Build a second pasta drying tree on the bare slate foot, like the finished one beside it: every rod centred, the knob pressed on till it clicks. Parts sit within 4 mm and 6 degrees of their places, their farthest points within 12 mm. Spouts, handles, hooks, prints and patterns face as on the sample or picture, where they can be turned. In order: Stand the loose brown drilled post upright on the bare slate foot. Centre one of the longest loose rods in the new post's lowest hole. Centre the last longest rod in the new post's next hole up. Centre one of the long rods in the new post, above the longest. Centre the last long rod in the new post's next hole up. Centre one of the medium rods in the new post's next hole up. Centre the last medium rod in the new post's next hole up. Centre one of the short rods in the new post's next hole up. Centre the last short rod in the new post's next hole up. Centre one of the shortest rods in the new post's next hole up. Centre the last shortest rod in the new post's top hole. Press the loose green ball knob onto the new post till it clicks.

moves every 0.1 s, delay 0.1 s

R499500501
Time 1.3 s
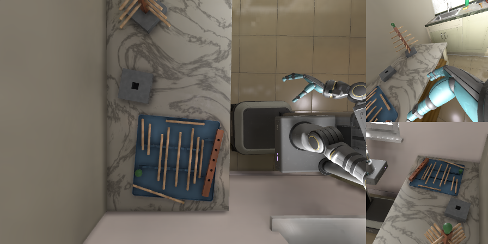C593 R613712273421548461477535591081t513490603i518589604m503590605e671671191

R499498500
R499492500e500492500
R499483500e500483500
R499474501e500475500
R499469501e500474500
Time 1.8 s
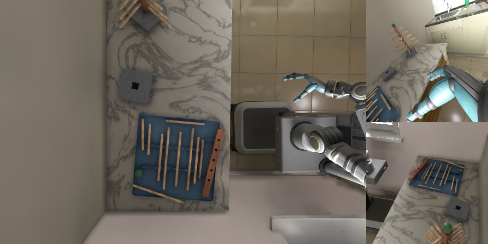C593 R613710273421547461476535591081t513490603i518589604m503590605e671669191

R499470501e500474499
R499472500e500475499
R499474500e500475500
R499475500e500475500
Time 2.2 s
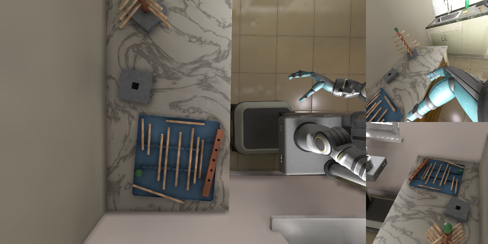C593 R613699273421548461477535591081t513490603i518589604m503590605e671660191

R499475501e500474500
R499477501e500474501
R499482501e500475502
hold
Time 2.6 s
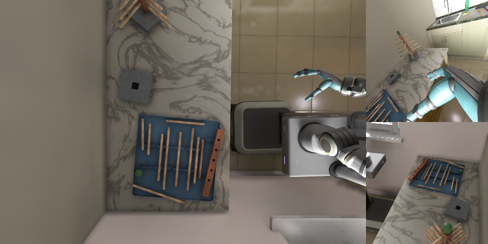C593 R613691273421548461477535591081t513490603i518589604m503590605e671651191

hold
hold
hold
hold
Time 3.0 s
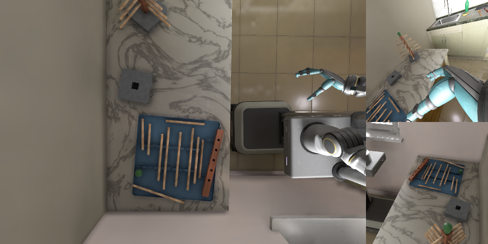C593 R613688273421547461476535591081t513490603i518589604m503590605e671647191

B503495500
B508486499
B514476498
B519467497
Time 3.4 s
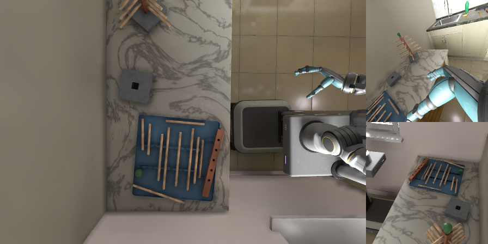C593 R611688277421548461477535591081t513490603i518589604m503590605e669647194

B523460497
B527454496
B530448496
B532444496
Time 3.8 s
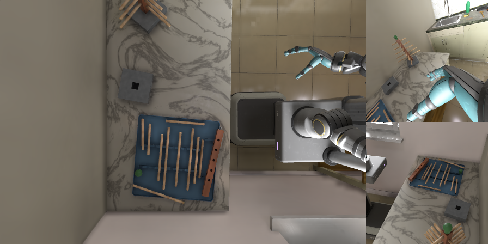C593 R601688295421547462478535591081t513490603i518589604m503590605e659647210

B534441495
B534441495
B534441495
B532444496
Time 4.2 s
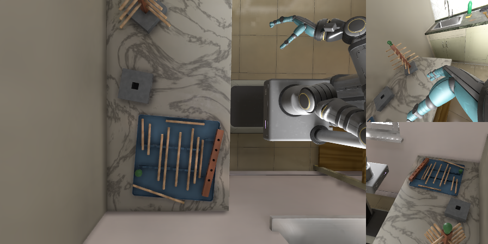C593 R587688321420548463479535591081t513490603i518589604m503590605e645647234

B530447496
B527453496
B524459497
B520467498
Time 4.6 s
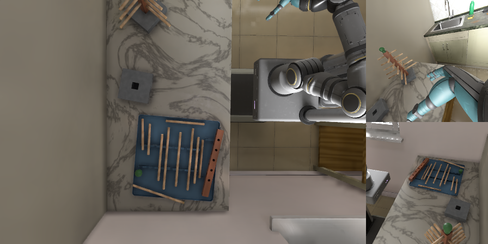C593 R576688342420547464480535591081t513490603i518589604m503590605e631647257

B515475498
B509485498
B503494499
hold
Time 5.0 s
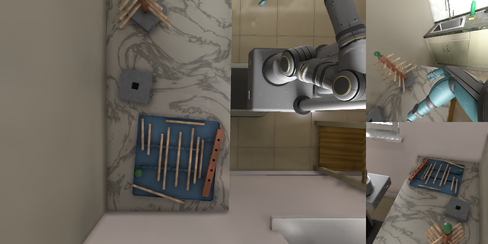C593 R570688354420548464480535591081t513490603i518589604m503590605e625647269

hold
hold
hold
hold
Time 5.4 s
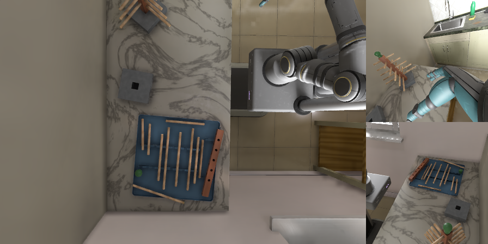C593 R570688353419547465480535592081t513490603i518589604m503590605e625647269

hold
Rm500499500
Ri498500500m500487500
Ri497500500m500460488
Ri496500500m501453471
Ri497500500m502464460
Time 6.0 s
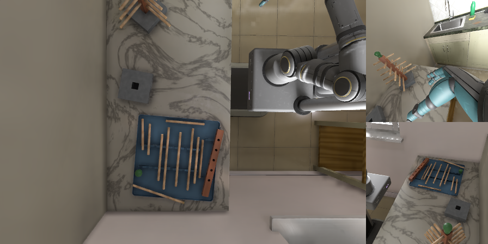C593 R570688353419547465480535592073t513490603i516589604m503562600e625647269

Rm502484469
Ri499500500
hold
Rm500500498
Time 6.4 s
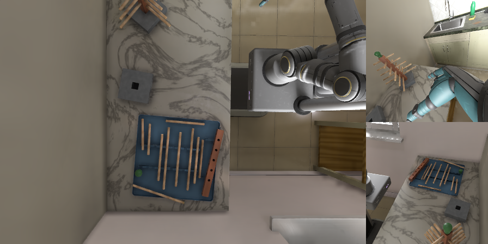C593 R570688353419547465480535592061t513490603i513589604m505536563e625647269

R498500500
R495501499501497498500
R489502498504491496500
R481504495507483493500
R472507492510475490500
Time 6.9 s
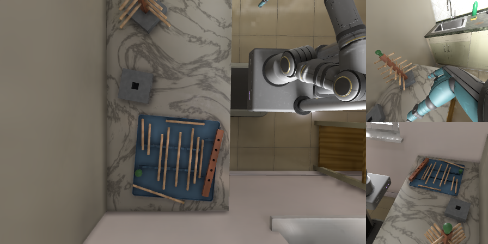C593 R569689353422550462478534591061t513489603i513589604m505537562e625646270

R463510486513467488500
R455513480517458487500
R447516473520450487500
R441519464522441488500
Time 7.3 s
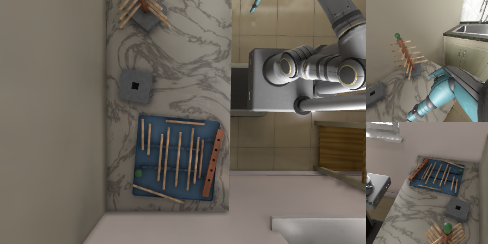C593 R558692348447565446450526582061t513489603i513589604m505537562e625642280

R435522453524434491500
R432526440524427495500
R430530426524421500500
R433534411521416504500
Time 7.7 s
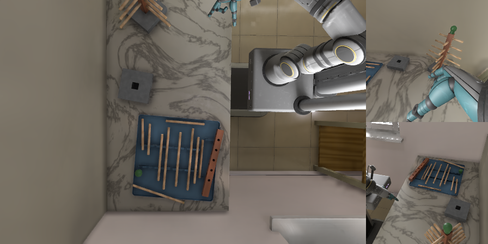C593 R539700333500585447407519531061t513489603i513589604m505537562e617639297

R438538396518413509500e435514525
R448541382513411513500e429521510
R460544370508411516500e427527493
R476545362503413518500e430533480
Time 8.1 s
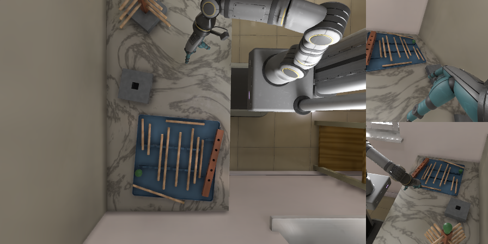C593 R518713301529595487422515439061t513489603i513589604m505537562e596643308

R493546357498416519500e437538467
R510546357493420519500e446542457
R526545362489425517500e456545450
R539543372486432515500e467545446
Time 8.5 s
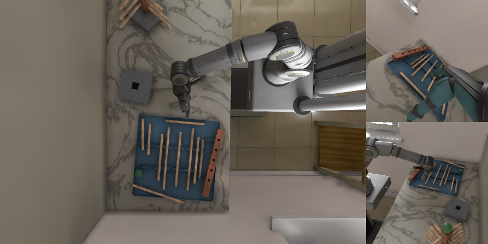C593 R512729254508599509510508401061t513489603i513589604m505537562e573655298

R549541385484439512500e478544446
R554538400483447510500e487542448
R556534415484454508500
R553529432486462506500
